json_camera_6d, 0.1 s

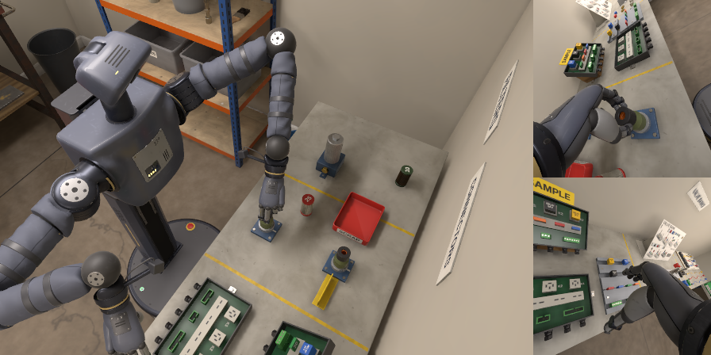R -279 373 845, 0 59 81, 35 76 -55, 96, tips 15 -12 123, 21 106 124, 4 106 125, -13 107 122, -28 104 102. L 0 108 1192, 0 58 81, 17 -80 58, 31, tips 16 -26 124, 23 -72 125, 6 -72 125, -10 -43 56, -22 -42 51. Base. Camera 1141, 0 -59 -81
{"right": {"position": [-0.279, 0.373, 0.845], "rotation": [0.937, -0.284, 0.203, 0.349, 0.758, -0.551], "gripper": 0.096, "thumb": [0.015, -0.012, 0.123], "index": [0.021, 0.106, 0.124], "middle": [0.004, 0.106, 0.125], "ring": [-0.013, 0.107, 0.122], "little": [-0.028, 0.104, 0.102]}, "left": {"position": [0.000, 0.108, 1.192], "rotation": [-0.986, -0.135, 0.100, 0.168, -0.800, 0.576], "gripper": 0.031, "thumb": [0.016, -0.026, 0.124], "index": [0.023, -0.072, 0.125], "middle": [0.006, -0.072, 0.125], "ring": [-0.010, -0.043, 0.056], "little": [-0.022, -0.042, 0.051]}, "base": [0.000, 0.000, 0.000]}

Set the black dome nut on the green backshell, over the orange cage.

{"right": {"position": [-0.278, 0.373, 0.845], "rotation": [0.937, -0.283, 0.204, 0.348, 0.758, -0.552], "gripper": 0.096, "thumb": [0.015, -0.012, 0.123], "index": [0.021, 0.106, 0.124], "middle": [0.004, 0.106, 0.125], "ring": [-0.013, 0.107, 0.122], "little": [-0.028, 0.104, 0.102]}, "left": {"position": [0.001, 0.108, 1.193], "rotation": [-0.916, -0.324, 0.238, 0.402, -0.743, 0.535], "gripper": 0.016, "thumb": [0.017, -0.045, 0.118], "index": [0.022, -0.061, 0.123], "middle": [0.006, -0.063, 0.123], "ring": [-0.010, -0.043, 0.056], "little": [-0.021, -0.042, 0.051]}, "base": [0.000, 0.000, 0.000]}
